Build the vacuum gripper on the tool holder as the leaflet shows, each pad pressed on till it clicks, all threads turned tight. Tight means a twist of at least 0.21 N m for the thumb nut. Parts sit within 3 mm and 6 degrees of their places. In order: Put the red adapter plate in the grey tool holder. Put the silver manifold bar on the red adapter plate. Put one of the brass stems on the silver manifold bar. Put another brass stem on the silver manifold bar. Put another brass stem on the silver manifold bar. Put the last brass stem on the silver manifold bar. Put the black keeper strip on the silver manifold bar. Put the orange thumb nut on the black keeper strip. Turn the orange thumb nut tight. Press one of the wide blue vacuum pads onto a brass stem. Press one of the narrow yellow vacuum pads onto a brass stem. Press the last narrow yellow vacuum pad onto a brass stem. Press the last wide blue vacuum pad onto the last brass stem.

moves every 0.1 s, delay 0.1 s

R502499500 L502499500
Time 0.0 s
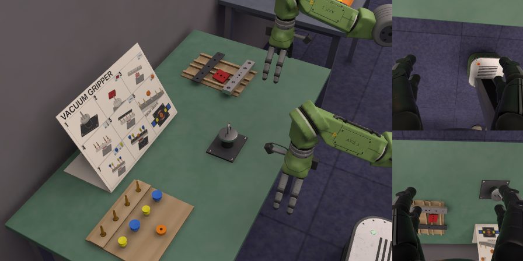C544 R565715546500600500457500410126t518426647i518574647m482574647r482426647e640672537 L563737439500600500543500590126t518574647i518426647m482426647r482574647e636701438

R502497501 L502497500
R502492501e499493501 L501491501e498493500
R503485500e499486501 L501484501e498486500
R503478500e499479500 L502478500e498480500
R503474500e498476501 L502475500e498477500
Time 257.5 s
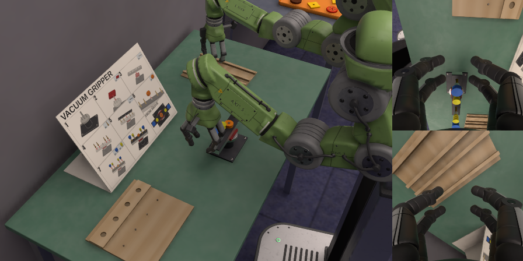C544 R515746602500600500538500408043t518470646i518529646m482530646r482471646e574684551 L503729474500600500412500547040t518528646i518472646m482472647r482528646e566690436

hold
hold
hold
L501500499
hold
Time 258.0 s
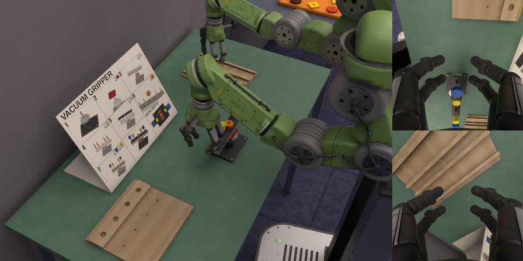C544 R515746602500600500538500408043t518470646i518529646m482530646r482471646e574684551 L503729473500600500412500547040t518528646i518472646m482472647r482528646e566690436

hold
hold
hold
hold
hold
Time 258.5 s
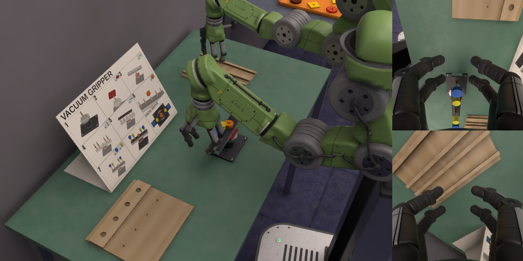C544 R515746602500600500538500408043t518470646i518529646m482530646r482471646e574684551 L503729473500600500412500547040t518528646i518472646m482472647r482528646e566690436

done
